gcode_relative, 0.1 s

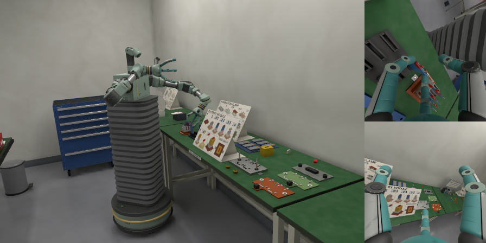R 505 -243 1387, 94 32 -7, 33 -94 3, 142, tips 0 -82 147, 71 41 147, -71 41 147. L 461 143 919, -46 -44 -77, -55 -54 64, 53, tips 0 40 146, 27 -17 152, -27 -17 152. Base. Camera 1245 -1974 1504, -37 90 -24, 93 36 -6

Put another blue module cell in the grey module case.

T2 G91 G1 X-4.4 Y-8.5 Z15.0 A0.1 B-0.5 C0.6 S37.9
